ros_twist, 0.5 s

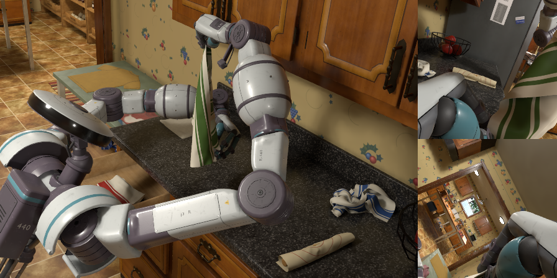R 608 2 1495, 38 66 -64, -33 75 57, 0, tips 14 54 152, 30 59 154, 6 68 156. L 719 35 1047, -72 -30 -62, -29 95 -11, 0, tips 19 -51 153, 30 -62 155, 6 -59 153. Base. Camera -305 -1171 1957, 55 68 -47, 79 -60 6

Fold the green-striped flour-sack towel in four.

right_twist: {linear: {x: -0.023, y: 0.013, z: -0.057}, angular: {x: -0.03, y: -0.08, z: -0.10}}
right_gripper: {position: 0.000}
right_thumb: {thumb_x: 0.000, thumb_y: 0.000, thumb_z: 0.000}
right_index: {index_x: 0.000, index_y: 0.000, index_z: 0.000}
right_middle: {middle_x: 0.000, middle_y: 0.000, middle_z: 0.000}
left_twist: {linear: {x: 0.117, y: 0.036, z: 0.003}, angular: {x: -0.04, y: -0.50, z: 0.13}}
left_gripper: {position: 0.000}
left_thumb: {thumb_x: 0.000, thumb_y: 0.000, thumb_z: 0.000}
left_index: {index_x: 0.000, index_y: 0.000, index_z: 0.000}
left_middle: {middle_x: 0.000, middle_y: 0.000, middle_z: 0.000}
cmd_vel: {linear: {x: 0.000, y: 0.000}, angular: {z: 0.000}}
